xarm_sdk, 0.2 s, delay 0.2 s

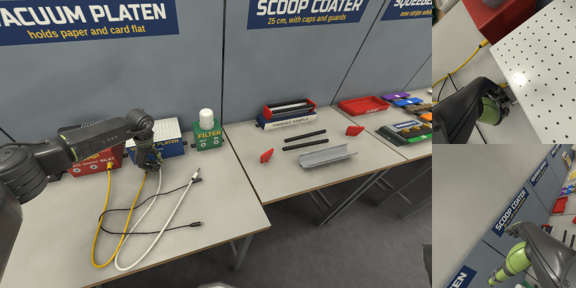R 499 -210 1430, 80 56 -19, 57 -82 -3, 96, tips 15 -12 123, 21 106 124, 4 106 125, -13 107 122, -28 104 102. L 588 164 862, 15 -48 -86, 18 -85 50, 8, tips 11 -37 123, 22 -60 126, 3 -61 127, -12 -52 122, -28 -55 109. Base. Camera 104 -11 1402, 71 -9 -69, -13 -99 0
right.set_servo_cartesian([498.7, -209.7, 1429.9, -172.1, -78.8, 26.8])
right.set_gripper_position(850)
right.move_thumb(14.9, -12.0, 123.1)
right.move_index(21.1, 105.6, 124.2)
right.move_middle(3.9, 106.3, 125.3)
right.move_ring(-12.5, 106.7, 121.6)
right.move_little(-28.2, 104.4, 102.2)
left.set_servo_cartesian([587.7, 164.1, 862.4, 150.0, -2.5, 13.3])
left.set_gripper_position(74)
left.move_thumb(11.2, -37.0, 123.4)
left.move_index(22.0, -59.7, 125.7)
left.move_middle(3.1, -61.1, 126.5)
left.move_ring(-12.3, -52.2, 121.8)
left.move_little(-27.8, -54.5, 109.4)
base.move(0.0, 0.0, 0.0)

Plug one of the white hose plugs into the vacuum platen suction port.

right.set_servo_cartesian([498.7, -209.7, 1429.9, -172.4, -78.8, 27.1])
left.set_servo_cartesian([588.4, 166.3, 862.2, 149.9, -2.6, 13.4])
left.set_gripper_position(0)
left.move_thumb(18.0, -63.9, 111.7)
left.move_index(20.2, -42.1, 118.7)
left.move_middle(3.9, -50.4, 121.4)
left.move_ring(-12.4, -52.0, 122.0)
left.move_little(-27.7, -54.5, 109.4)
base.move(0.1, 0.0, 0.0)
